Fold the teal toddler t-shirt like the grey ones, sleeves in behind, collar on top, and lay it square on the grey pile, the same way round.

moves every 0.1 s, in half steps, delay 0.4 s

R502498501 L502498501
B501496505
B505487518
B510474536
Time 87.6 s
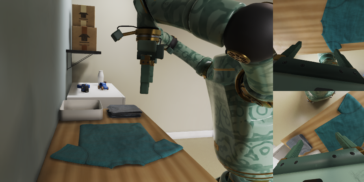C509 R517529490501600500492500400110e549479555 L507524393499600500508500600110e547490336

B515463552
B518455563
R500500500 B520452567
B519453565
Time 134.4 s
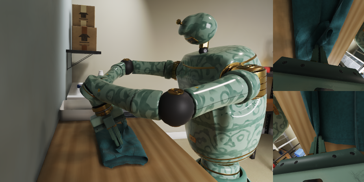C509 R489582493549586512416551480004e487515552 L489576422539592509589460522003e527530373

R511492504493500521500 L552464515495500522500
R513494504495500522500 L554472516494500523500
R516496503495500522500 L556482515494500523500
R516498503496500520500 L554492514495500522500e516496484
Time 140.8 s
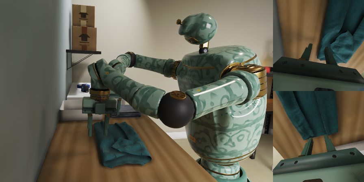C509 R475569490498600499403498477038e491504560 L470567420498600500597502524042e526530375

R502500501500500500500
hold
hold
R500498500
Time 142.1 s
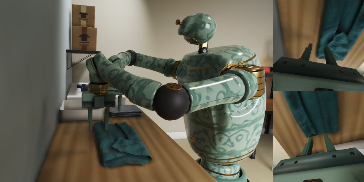C509 R476567489500600500403500476038e491503559 L469565424500600500598500521042e521528378

R505498460499490502500 B503500477
R504498461498490499500 B503500477
R505498460498490499500 B503500477
R506498462500492500500 B502500479
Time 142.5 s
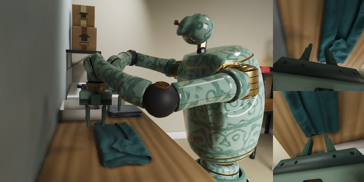C509 R476567489500600500403500476038e493502558 L465565431500600500599500515042e514528383

R504500468500494500500 B502501480
R506500470500494500500 B502501483
R504498476500494500500 B502500486
R502498482500494500500 B501500489
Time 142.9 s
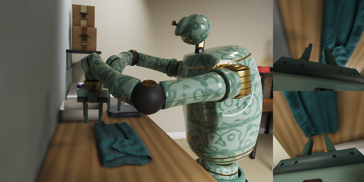C509 R475567489500600500403500476038e495502558 L460565441500600500600500509042e507528389

R502498488 B501500492
R503498492 B501500495
hold
hold
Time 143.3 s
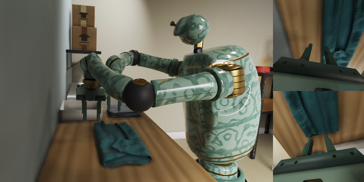C509 R475567490500600500403500476038e496502558 L458565447500600500600500504042e502528393

hold
R506498500499510502504 L499498504500506500500
R510500501497520501500 L497498509500512500500
R512500502497526501500 L495498515501516498500
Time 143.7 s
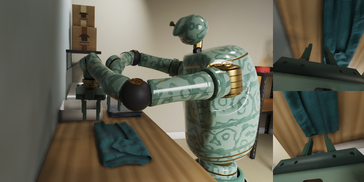C509 R475567490500600500403500476038e496502558 L457565449500600500600500503042e501528394

R514498503497528501500 L494498517503518499500
R514498503497530503500 L494498517502520501500
R514500503495532503500 L496498520502524501500
R514502503496534501500 L494498523501526498500
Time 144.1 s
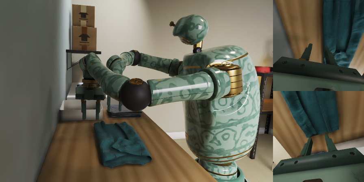C509 R476567490500600499401499485042e497503559 L457565450500600500600500497042e501528396

R516502501496534501500 L494500525501528498500
R516502501497534503500 L493500527503530499500
R516502501497536503500 L495502528502530501500
R516502501495536503500 L494502530502532501500
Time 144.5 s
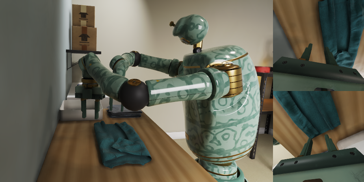C509 R479568490497600497400498508042e497505562 L455565454501600501598499481042e499529401

R516504501495536503500 L496504530503534499500
R515506499495538503500 L497504533503536499500
R515508499496540501500 L498506531503536499500
R515508499496540501500 L500508532503536499500
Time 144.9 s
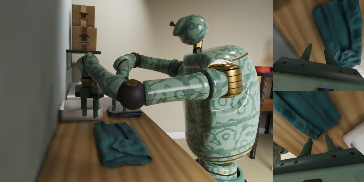C509 R482568491495600495406497533042e497507564 L454565460502600501592499461042e498531407

R513510500497538503500 L502510532503536499500
R513512500497538503500 L502510532503536499500e500506532
R511512497495540503500 L503512530503536499500e501506530
R509512497495540503500 L505514529503536499500
